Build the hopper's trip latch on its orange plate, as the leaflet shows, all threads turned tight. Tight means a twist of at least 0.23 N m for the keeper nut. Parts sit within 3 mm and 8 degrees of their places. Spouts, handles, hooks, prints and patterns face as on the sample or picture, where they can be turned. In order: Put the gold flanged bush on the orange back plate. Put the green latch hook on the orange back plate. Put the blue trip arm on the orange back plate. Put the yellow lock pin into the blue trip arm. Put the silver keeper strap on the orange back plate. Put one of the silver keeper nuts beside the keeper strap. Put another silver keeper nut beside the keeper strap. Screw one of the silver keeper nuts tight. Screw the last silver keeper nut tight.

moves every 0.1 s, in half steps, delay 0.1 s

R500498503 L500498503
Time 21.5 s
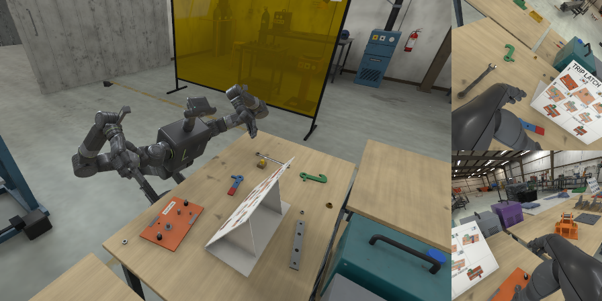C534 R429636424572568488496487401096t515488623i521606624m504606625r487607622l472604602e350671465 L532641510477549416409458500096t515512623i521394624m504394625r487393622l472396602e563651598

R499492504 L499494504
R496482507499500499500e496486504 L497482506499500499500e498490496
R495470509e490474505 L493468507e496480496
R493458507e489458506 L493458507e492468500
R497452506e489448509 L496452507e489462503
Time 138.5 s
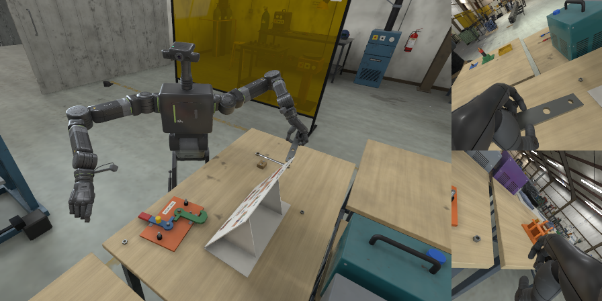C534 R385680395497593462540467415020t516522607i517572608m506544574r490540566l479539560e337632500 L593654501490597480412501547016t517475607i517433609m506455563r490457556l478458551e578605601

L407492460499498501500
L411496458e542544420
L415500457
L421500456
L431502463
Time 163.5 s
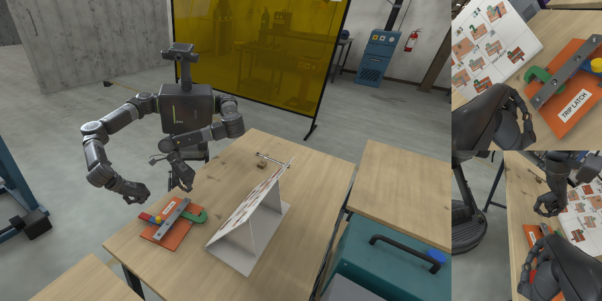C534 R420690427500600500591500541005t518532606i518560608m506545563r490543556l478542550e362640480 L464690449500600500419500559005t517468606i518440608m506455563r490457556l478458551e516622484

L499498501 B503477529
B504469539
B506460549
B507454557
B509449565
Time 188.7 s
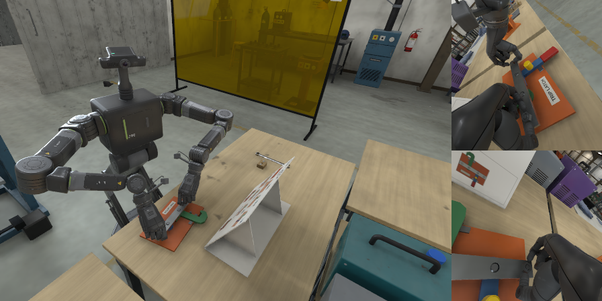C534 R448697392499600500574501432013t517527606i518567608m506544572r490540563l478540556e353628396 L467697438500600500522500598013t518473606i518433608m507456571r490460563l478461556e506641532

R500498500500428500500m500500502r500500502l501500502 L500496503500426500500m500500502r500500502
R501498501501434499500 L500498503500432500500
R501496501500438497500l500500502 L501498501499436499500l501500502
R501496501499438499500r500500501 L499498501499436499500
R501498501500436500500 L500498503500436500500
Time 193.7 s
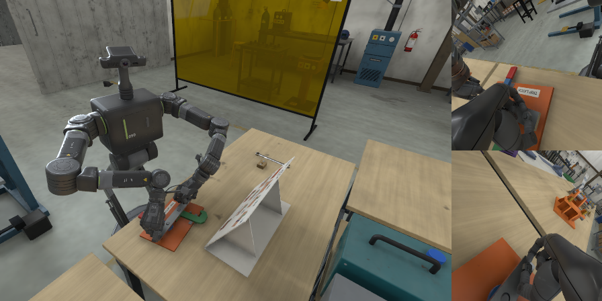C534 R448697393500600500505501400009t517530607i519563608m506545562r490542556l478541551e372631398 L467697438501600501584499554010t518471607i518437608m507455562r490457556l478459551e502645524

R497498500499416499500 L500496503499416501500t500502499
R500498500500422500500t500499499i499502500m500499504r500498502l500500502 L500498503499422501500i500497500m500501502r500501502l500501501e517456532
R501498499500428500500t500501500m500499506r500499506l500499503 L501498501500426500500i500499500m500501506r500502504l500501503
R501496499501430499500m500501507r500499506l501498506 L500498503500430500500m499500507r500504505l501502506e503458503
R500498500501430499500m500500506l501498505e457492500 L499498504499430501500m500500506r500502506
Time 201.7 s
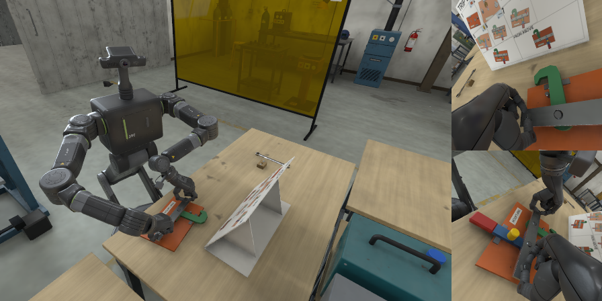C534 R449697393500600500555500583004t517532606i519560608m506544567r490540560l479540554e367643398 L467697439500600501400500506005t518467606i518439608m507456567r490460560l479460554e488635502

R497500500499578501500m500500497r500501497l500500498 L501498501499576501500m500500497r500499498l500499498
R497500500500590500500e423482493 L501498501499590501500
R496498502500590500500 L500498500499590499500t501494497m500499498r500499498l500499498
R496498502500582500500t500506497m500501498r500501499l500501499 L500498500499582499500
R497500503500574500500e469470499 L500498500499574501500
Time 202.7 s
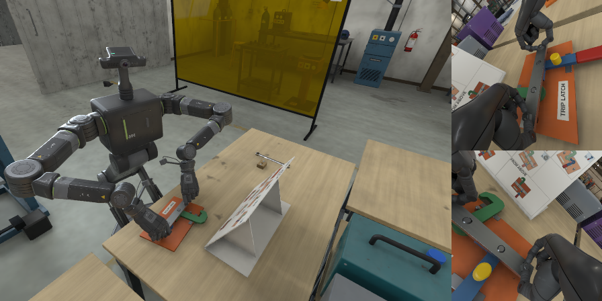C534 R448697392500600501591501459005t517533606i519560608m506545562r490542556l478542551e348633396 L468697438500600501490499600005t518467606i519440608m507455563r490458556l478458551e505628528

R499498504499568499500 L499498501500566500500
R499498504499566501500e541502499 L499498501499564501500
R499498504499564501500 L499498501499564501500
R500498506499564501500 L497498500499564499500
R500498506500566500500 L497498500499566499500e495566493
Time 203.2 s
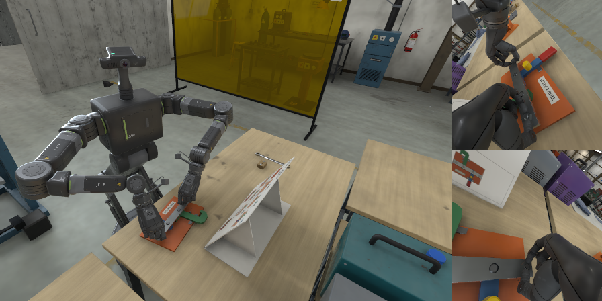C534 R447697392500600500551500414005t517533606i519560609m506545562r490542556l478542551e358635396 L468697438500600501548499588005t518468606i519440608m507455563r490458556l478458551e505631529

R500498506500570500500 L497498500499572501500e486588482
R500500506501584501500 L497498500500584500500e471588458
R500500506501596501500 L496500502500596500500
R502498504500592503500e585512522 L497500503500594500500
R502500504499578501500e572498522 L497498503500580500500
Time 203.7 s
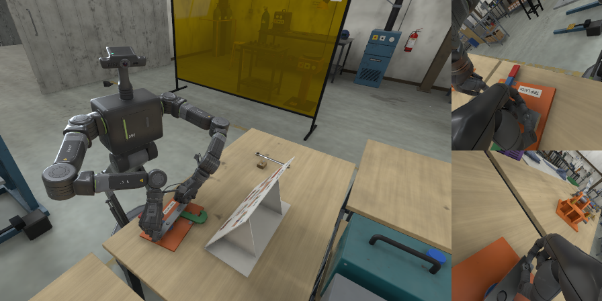C534 R447697393500600501477501403005t517532606i519560608m506545562r490542556l478542551e376638399 L467697437500600500596500529005t518468607i519440608m507455563r490458556l478458551e498647518

R502498504499556501500e552486517 L497498503500556500500
R502498504499530501500t501504498i500494497e530482511 L497498503501530499500t500495498i500506497r500499500
R501498501500502500500t500501499i500498499 L497498503501504499500t500499499i500502499r500499500
R501498501501476501500t500499500i500501500 L500498503501482499500t500501500i500499500r500501500
R500498500501448501500t500498500i501501500 L500500503501454499500t500502500i501498500r500501500
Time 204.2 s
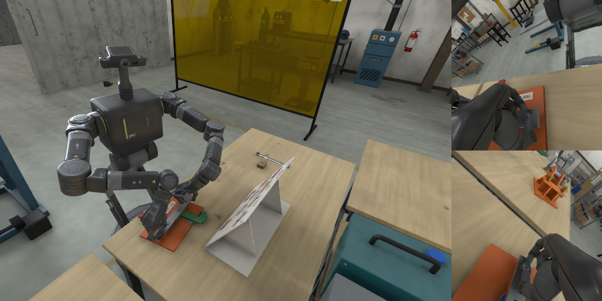C534 R447697393500600500460500408006t517532606i518561609m506545562r490542556l478542551e381635401 L467697437500600500600500509006t518468607i518440608m507455563r490458556l478458550e495647512

R500498500500426500500t500497501i500502500e447482482 L500500503500430497500t500503500i500498500
R500498500500412500500t500497500i500502500 L502498504499414499500t500503501i500497500
R499496501500406500500t499495501i499506499m500499502r500499502l500499501 L502496504500406500500t499505500i499494500m500501502r500500502l500501501e538486569
R497496500500408500500t500495501m500498507r500499504l500498503 L500496503499408501500i499495499m500502506r500499504l501503503
R499498499500416500500t500498500i499503499m500499508l501498506e427492491 L499498501499416501500t499501499m500502507r500501505l500501504
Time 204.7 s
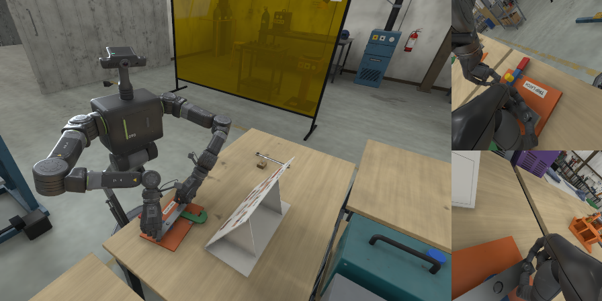C534 R447697393499600500536500407014t517526607i518567608m506544565r490541558l478541552e363631396 L468697438501600500565499576014t518474607i518434608m507456565r490458558l478459552e504644529

R501498499501420499500t501501499m500499507r500499506l500499503 L500500503499420501500m500501507r500501503l501501503e511488526
R503496500500420497500m500500505l500500502 L500498503500420500500m499500505r500503504l501501506e504514517
R501498501500420500500m500500504r500499504l500500502e455488500 L499498504501420501500t500499500i500501500m499500504
R501498501500422500500 L501496501500420500500r500501503
R501498501501428499500r500500502e480486501 L501496501499426499500r500500502
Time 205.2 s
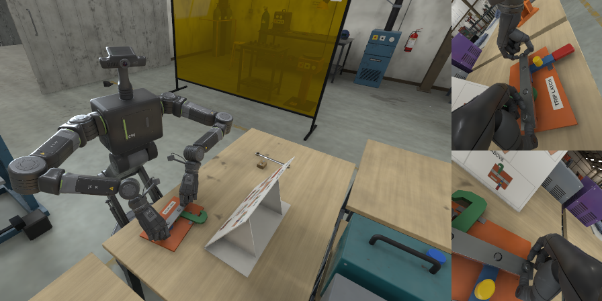C534 R448697393499600500590501456013t517527606i517567608m506543574r490540564l478540557e350629396 L467697438500600501497499600013t517473606i518433608m506457574r490461564l479461559e505645532

R500498500501434499500l500500502 L500498503499434499500
R503496500500436500500 L500498503500434500500r500499501
R501498501500436500500l501499502 L500498503500436500500r500499501
R502498504499436499500e508538500 L500500503500436500500r500499501
R502496504499434499500e516550501 L500498503500436500500
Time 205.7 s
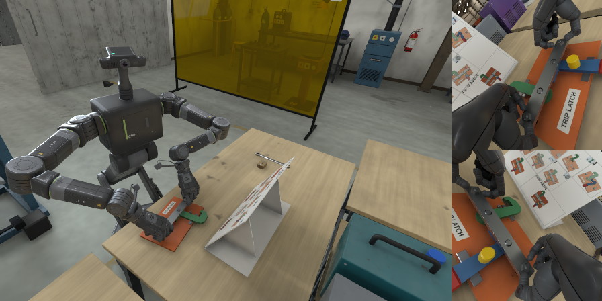C534 R448697392500600500599500514013t518527606i517567608m506544574r491540566l479539560e350632396 L468697438500600500441500580013t517473606i518433608m506457574r490460565l479461559e500649523

R502498504500424500500e536558502 L499498501500426500500
R502500504500412500500 L497500503501412501500e454510432
R503500505500406500500t500505500i501495500 L496500504503408500500t500495500i500505500e452482428
R503496505500410500500 L499498504501414499500e458452433
R500496506500426500500i501495500 L500496503501430499500i500505500e466446445
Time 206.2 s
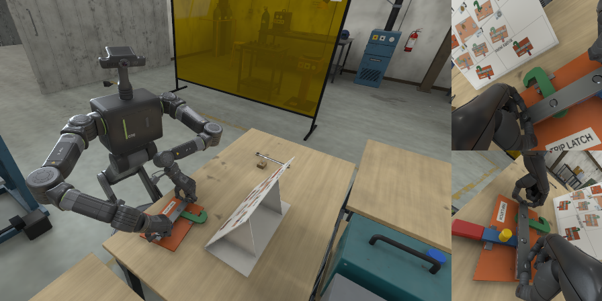C534 R449697392500600500560500580008t518530606i518564608m506544574r491540566l479539560e366641397 L467697438499600500401499516008t517469607i518436608m506457574r490460566l479461559e490646506

R497496506500450500500i500495500 L499496504500454500500i500505500e475460465
R499496504499476499500t500496500i500495500 L499496504500480500500t500501500i500505500
R500496503497504500500t500497500i500499500 L500496503500504500500t500502499i500502499e501484499
R499500501499532501500t500501499i500498498m500500499l500500499 L500498503500528500500t501498498i501504497m500499499r500500499l500499499e513482509
R497498500499558501500t500506498i501496497m500500497r500500497l500500497 L499498501500554500500t501495497i502506496m501500497r500500497l500500497
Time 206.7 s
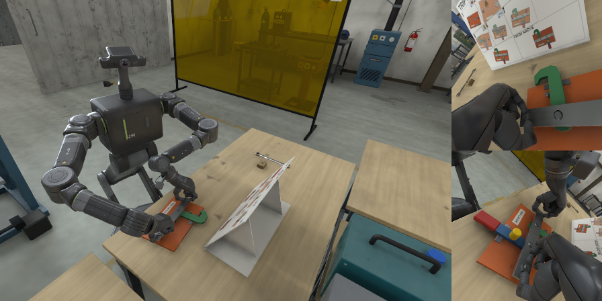C534 R449697393500600500549500587007t518529606i518560608m506544574r491540566l479539560e369641398 L467697439500600500400500504006t517469606i518439608m506457573r490460566l479461559e488639503

R496498499500580500500t500508497i501494496 L500498500500576500500t501494497l501500497
R496498499500596500500m500500497l501500497 L500498500499594501500t500493498i501508497m500500497r500500497l501500497
R497496500500598500500t501507497i501491496m500500497r500500497l501501497e425472494 L501496501499596501500m500500497r500500497l501499497e551478569
R497496500499586499500t501506498m500500497 L501496501500586500500i501509496m500500497
R497498500500574497500m500500497r499500497l500500498 L500498503500574500500t501493497m500500497r500500497l500500498
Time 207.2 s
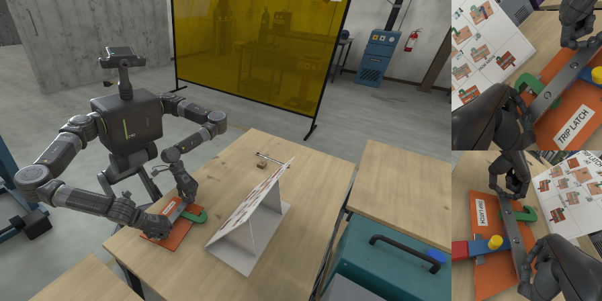C534 R448697392499600500597501526005t518532606i518560608m507544569r491540561l479540555e351637396 L468697438500600501432499574004t518468606i518440608m507457569r490460561l479460554e500634518

R497498503501570499500i502491496m500500497r499500497l500500498e479470500 L500498503499568501500m500500497r500499497l500500498e527490551
R497498503500568500500m500500497l500500498 L499498501499566501500
R496498504500566500500e503476500 L499498501499566501500m500500497r500499498l500499498
R496498504500566500500m500500497r500501498l500501498 L499500501500566500500
R497498506499566501500 L499500501499566499500
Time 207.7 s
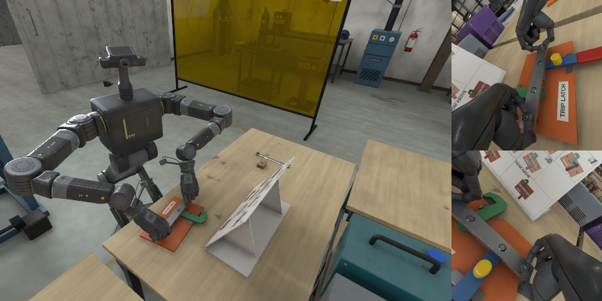C534 R448697392500600501593500463004t518532606i519560608m507544565r490540558l479540552e348630396 L468697438500600501489499599004t518468606i518440608m507457564r490459557l479460552e505632529

R499498504497566500500 L499500501500566500500m500499499r499499499l500499499
R499498504499568499500m500501499r500502499l500501499 L499500501500566500500
R499498504500568500500e545502500 L500500500497566500500
R500498506500568500500 L500498500497568500500m500499499r500498499
R500498506499568501500 L500498500500570500500e492554485
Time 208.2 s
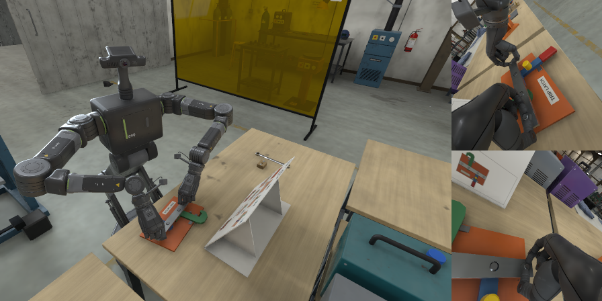C534 R447697392501600500555500416005t518532606i519560608m507545563r490542556l478542551e357632396 L467697438500600500548499588005t518468606i518440608m506456563r490458556l478459551e505633530

R500498506500576503500 L497498500500576500500e483580474
R500498506501590501500 L497500500500590500500e468582455
R500498506500596500500 L497500500500596500500
R500498506499594501500e585514522 L496500502500592500500
R502498504500580503500t501504498i501494497 L497498503500578500500t500495498i501505498
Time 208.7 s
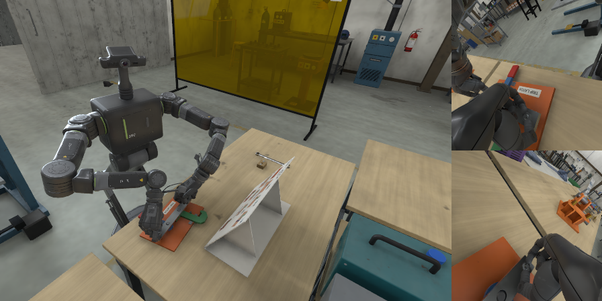C534 R447697393501600500478500403005t517532606i519560608m507545563r490542556l478542551e376635399 L467697438501600500596499528005t519468606i518440608m506455562r490457556l478459551e498647517

R502498504500556503500t500501499i500499499e553496518 L497498503501554501500t500499499i500501499
R502498504500534500500t500499500i500501500e535486512 L497498503501530501500t500501500i500499500
R500498503500516500500t500498500i500502500 L497498503501512499500t500502500i500499500
Rt501497501i500502500 L497498503500504497500t500503501i500498500
Rt501497501i500502500 Lt500503500i500497500
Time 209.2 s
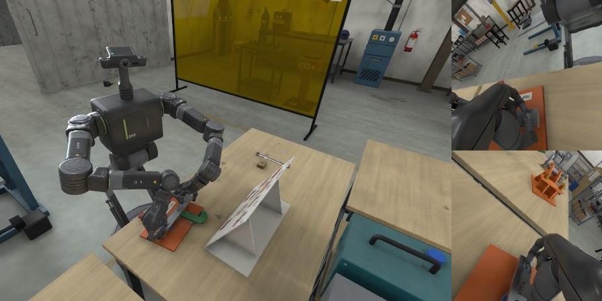C534 R447697393501600500450500413008t517530607i519562608m507545563r490542556l478542551e384634402 L467697438500600500600500501008t519470607i518439608m506455562r490457556l478459551e493647510

R500498503t500495500i499505500m500499503r500499502l500499501 L500498503t499505501i499495500m500501503r500501502l500501501
Rt500497499m500499506r500497503l501497503 Lt498503499i499496499m500501507r500500504l500502505
Rt499499499i499503499r500499506l501498505 Lt498501499m500502507r500501504
R499498501499482501500t500501500m500500506r500499504 L500498503500484500500t499499499m500501507r500502506
R499498501499456501500m500500506r500500503l500500502 L502498504501460501500t500499500m500500505r500502505
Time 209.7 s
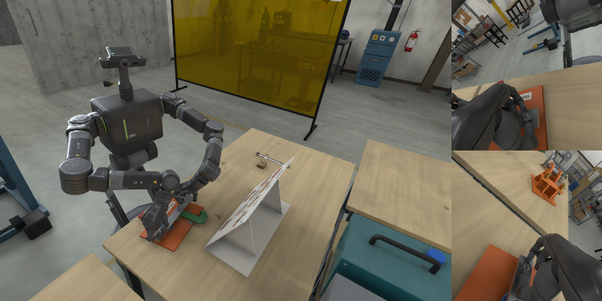C534 R447697393500600500455500411013t517527606i517567608m507544569r490540561l479539555e383634402 L467697437500600500600500505013t517473606i517434608m506457570r490458561l478461555e494647512

R499496501500428500500r500500502l500501503e451482483 L504498504500432500500m500499504r500500503l501500502
R500496500500406500500r500500502 L503498503500406500500r500500502
R500496500500402500500r500500502l500500503 L500498503500402500500r500500502e541488574
R499498501500410500500r500500502 L499498504499410501500l500500502
R500496500501416499500r500500502e429490490 L500496503499416501500r500501501
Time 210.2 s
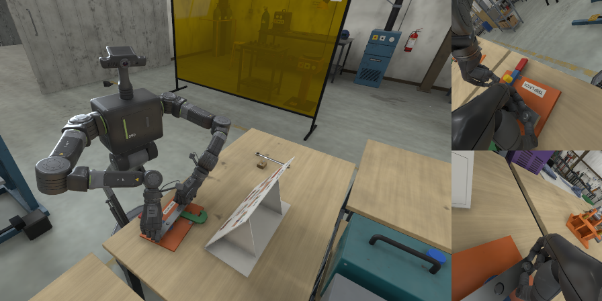C534 R447697393499600500531500405013t517528607i517567607m507543574r490540564l478540559e365630397 L468697438500600501568499573013t517473606i517433607m506456574r490459565l479461558e504646529

R501498499501420499500 L500498503500420500500l500500502
R501498499500424497500l501500501 L499498501500424500500e505506518
R500498500499424499500e450490499 L499498501500424500500e495546509
R500498500500426500500 L500500503500426500500e486568501
R501498501501430501500 L503498503499428499500e478566488
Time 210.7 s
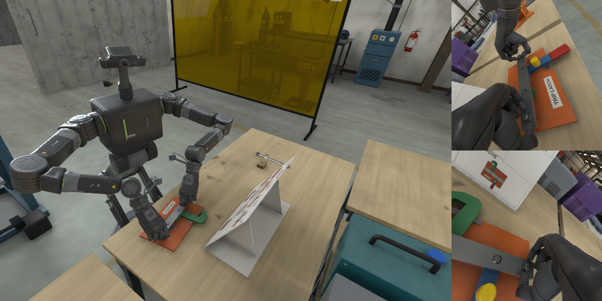C534 R447697393499600499586500449012t517528607i517567607m507543574r490540566l479539560e351627396 L467697438500600501504499600013t517473606i517433607m506456574r490460566l478461559e504651533

R501498501501432499500 L501498501500430500500
R501496501501434499500 L500498503500434500500
R500496500499436499500 L500498503500436500500
R503496503499440499500t500503500i500497501 L500498503500442500500t500497500i500503500
R502498504500450500500t500505500i500495501 L500498503501456499500t500495500i500505500
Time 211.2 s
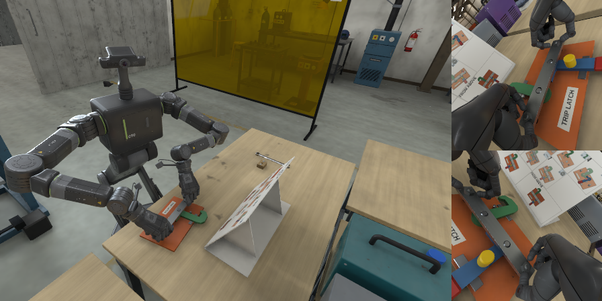C534 R448697392500600500600500506012t517528607i517567608m507543574r490540566l479539560e349629396 L468697438499600500447500585013t517472606i517434608m506456574r490460566l478461559e499659526

R502498504500464500500 L499498504501470499500
R502498504500480500500i501494500 L499498504500484500500i501505500
Rt500497499i501494499 Lt500503500i501505500
R500496503i501494499 Lt500503500i500501500
R500498503500502500500t501503498i501495497l500500499 L500498503500502500500t501493497i501508496m500500499r500500499l500500499
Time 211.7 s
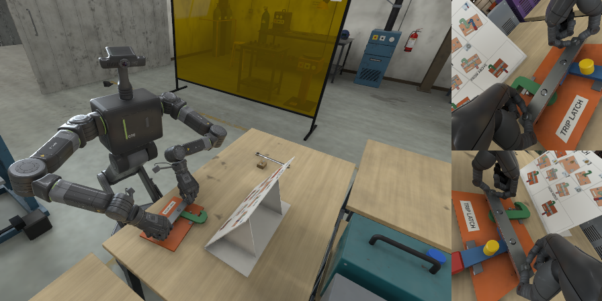C534 R448697392500600500597500523007t517529606i518559609m507543574r490540566l479539560e351632396 L468697438499600500435500576008t517471606i518439608m506456574r490460566l478461559e497660523

R497498503500508500500t501513494i502488492m500500498r500500498l500500497 L500498503500508500500t502483492i503515490m500500497r500500497l501500497
R496498502500520500500t502521490i504482487m500500497r500500497 L500498503500518500500t502478488i504519487
R496496502497538500500t503521489i505480486m500500497 L499498501500536500500t502480489m500500497r500500497
R497498503499554501500t502522488i505478485m500500497r500500497l501500498 L499498501500552500500t502478488i505521486m500500497r500500497l501500498
R497498503500562500500t503522487i505477484m500500497r500500497l501501498e494490500 L499498501499560499500m500500497l500500498
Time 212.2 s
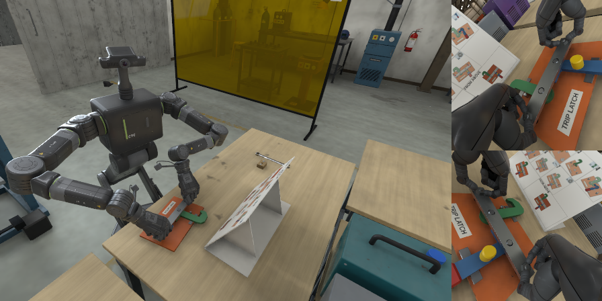C534 R448697392499600500600501497004t517532606i518560609m507544570r490540563l479539557e349628396 L468697438499600501456499590004t519467606i518440608m507456570r490460562l479461556e500658527

R497498503500566500500m500500497l501501498 L499498501499562499500i505522485m500500497r500500497l500500498
R497500503500570500500m500500497r500500497l500500498 L499500501500566500500m500500497r500500497l500500498
R497500503500572500500 L499500501500568500500
R497498503499574499500m500500497r500501497l500500498 L499500501499570501500t501479487m500500497r500499498l500499498
R497498503499574499500 L497500500499570501500
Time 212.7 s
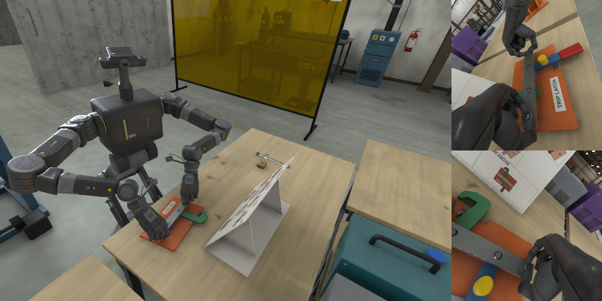C534 R448697392500600500578500438004t516532607i519560609m507544566r491540559l479540553e352629396 L468697438499600501516499599004t519467607i518440608m507456566r490460558l479460553e503655533

R497500503500570500500 L497500500499566499500
R497500503500564500500m500501498r499501499l500501498e553500504 L496500502499560499500m500499498r500499499l500499499e496492486
R497500503500550500500 L496500502500548500500
R497500503500532500500 L497500503500532500500
R496500502501516501500t508522485r500501499l500501499 L496500504500516500500t497479486i505523483r499499499l500499499
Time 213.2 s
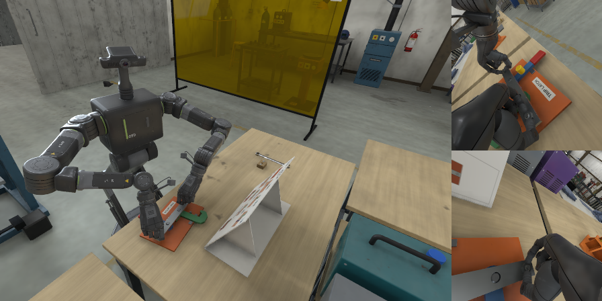C534 R448697393501600499540499408005t512533607i519560610m507545563r490541557l478541551e362630396 L468697437499600500558500581005t522467607i518439609m507455563r490459557l478459552e503654530

R496500502500508503500
hold
hold
Rt507515492i502483490r500501500 Lt498485492i504516490r500499500
Rt501504498i500496498r500501500 Lt499496498i501504498r500499500
Rt500499500i500501500r500499500 Lt500501500i500499500r500501500
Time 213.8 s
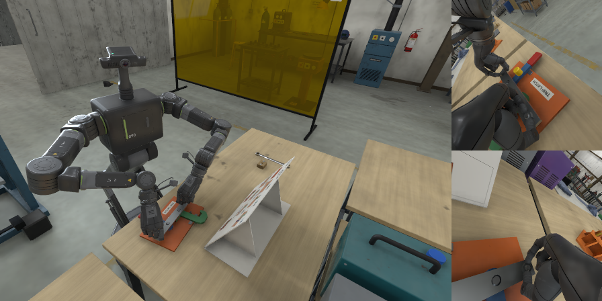C534 R448697393500600499537499407005t512533607i520560610m507545563r490543556l478542551e363630396 L468697437499600500560500580006t522468607i518439609m507455563r490457556l478458551e502654530

Rt500498500r500499500 Lt500502500r500501500
Rt500497500i500502500 Lt501503500i500498500
Rt500497500i500503500 Lt500503500i500498500
Rt501494501i499508499m500499503r500499502l500499501 Lt498505500i499494499m500501503r500501502l500501501
Rt503497499i499508498m500500506r500499504l500499503 Lt496503500m500501507r500502503l501503503
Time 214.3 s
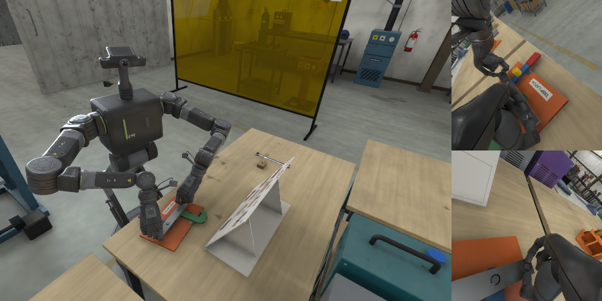C534 R447697393500600500537500407011t512528607i519564609m507544564r490541556l478542551e363630396 L467697438500600501561500580011t522471607i518436609m507455563r490459557l478458551e502654530

Rt504499499i498506498m500500506l501498506 Li499497499m500502507r500501506l500501504
Ri498500499m500500506r500499506l500499504 Lt497500500m500501507l500501503
Ri499497500m499499505 Li500501500m500500505r500500503l500499504
Rt501500500m499499504r500500504l500500502 Lr500500502l501501504
Rt501500500r500500502 Lr500500502l501501504
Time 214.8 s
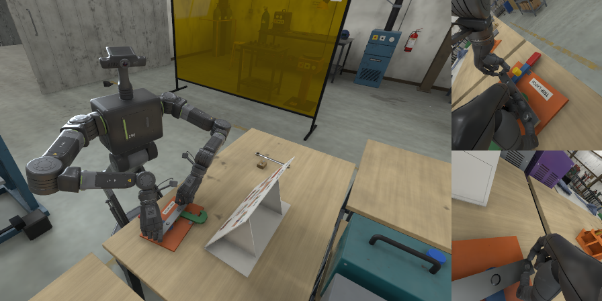C534 R447697393500600500537500407013t516527606i517567608m506543573r490540564l478540556e363630396 L467697438500600501561500580013t518473607i517433608m507457573r490460563l478460557e502654530

Rr500500502 Lm500500501r500500502
Rm500500501l500500502 Lr500500502
Lr500500502
hold
R499500501l501499501
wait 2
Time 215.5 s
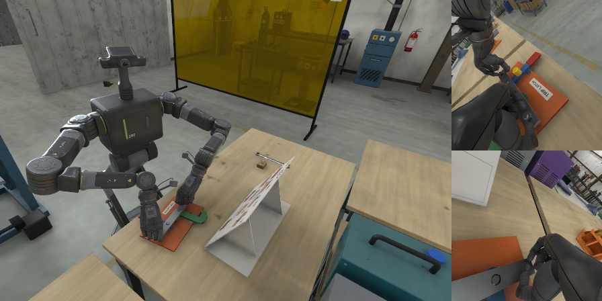C534 R447697393500600500537500407012t517527606i517567608m506543574r490540566l479539559e363630396 L468697438500600501561500580013t518473607i517433608m507457574r490460566l479461559e502654530

L500498503499484499500
L500498503499466499500
L500498503499454499500
L500498503500450500500t500497500i501503500
L500498503500458500500t500495500i501505500
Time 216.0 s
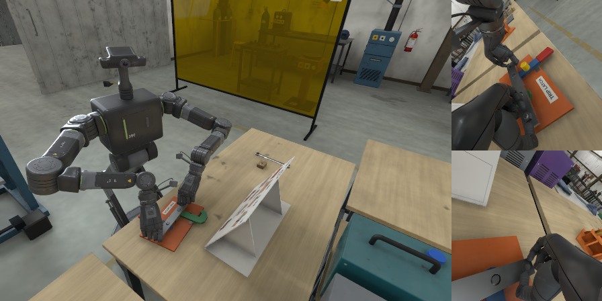C534 R447697393500600500537500407012t517527606i517567608m506543574r490540566l479539559e363630396 L468697438500600500534500594013t518473607i517434608m507457574r490460566l479461559e504653533

L499498501500472500500i501505500
L499500501500486500500i501505500
Li500505500
Lt500503499i500503499
L500498503500502500500t500494496i501507495m500500499r500500499l500500499
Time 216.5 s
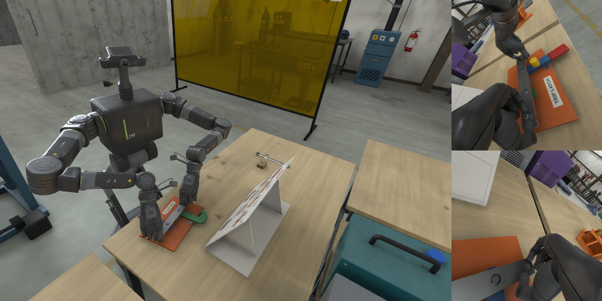C534 R447697393500600500537500407012t517527606i517567608m506543574r490540566l479539559e363630396 L468697438500600500521500598006t518469607i518440609m507457574r490460566l479461559e504654534

L500498503500510500500t501485492i503514491m500500497r500500497l500500497
L500498503500524500500t502479488i504520486l501500497
L497498503500544500500t502480489m500500497r500500497
L497498503500558500500t501479488i504522485m500500497r500500497l501499498
L497498503499548501500m500500497l501499498
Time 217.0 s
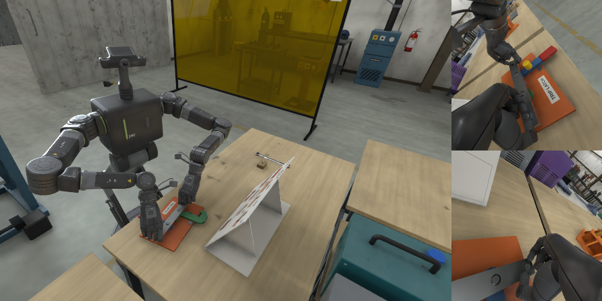C534 R447697393500600500537500407012t517527606i517567608m506543574r490540566l479539559e363630396 L468697438500600500548499588005t521468606i518439609m507457570r490460562l479461556e503653532

L497500503499528501500t499479487i505523484m500500497r500500497l500500498
L496500504m500500497r500500497l500500498
L496500504500506500500
Lt497479486m500500497r500499497l500499498
hold
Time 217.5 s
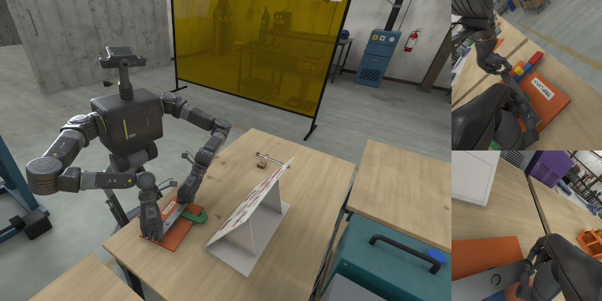C534 R447697393500600500537500407012t517527606i517567608m506543574r490540566l479539559e363630396 L468697437500600500559500581005t522468607i518439609m507457565r490460558l479460553e503654531

Rt500499500i500501500 Lt498483491i504519488r500499499
R500496503 L496498504t499494497i502507497m500500501r500500501e501494499
R500494503 Lt500501500i500499500r500501501l500501501
R499490501 L496494504t500502500r500501501
R499484501 L499486504499498499500t500503500i499498500m500500501
R494468500497496497500 L505468510497496497500t500503500i499498500
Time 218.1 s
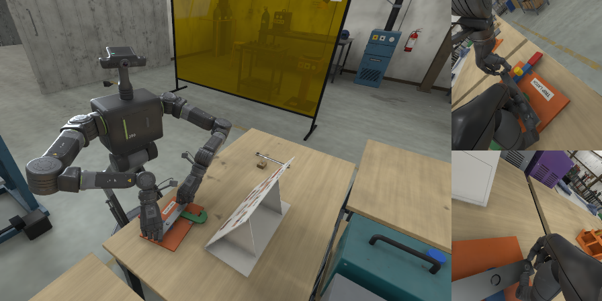C534 R447696393500600500537500407014t517527606i517568608m506543574r490540566l479539559e363629396 L467696438500600500559500581006t522469607i518438609m507457565r490460558l478460553e503652531

R489452498496490496500 L507454517494492497500t499506500i499493499m500500502r500500502l500500502
R476442494491484492500 L512442529488484495500t497504500m500500505l501500503
R465438491485478489500e431476500 L515438540484478494500t496502500i500496499m500500506r500499504l501500503
R461436489482474490500 L518436546481474494500m500500505r500499504l500500504
R460436488482474490500 L520436547480474495500t498500500i500501500m500500504l500500504
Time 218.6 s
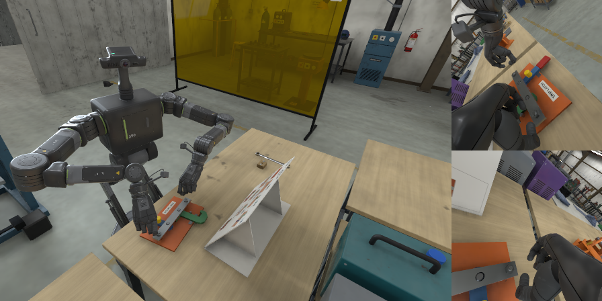C534 R442683390507599491549489413014t517527606i517568608m506543574r490540566l479539559e348624396 L470683444505599490548506588015t519474607i517432608m507457571r491460562l479461556e508646543

R460438488480474490500 L521438548479474497500l500500502
R460440488480474490500 L520440547479474497500t499500500r500500502l500500501
R463448488481476491500 L517450544480474498500
R467460489484478494500 L516464539483478498500
R478478494489486498500 L511480526489486498500
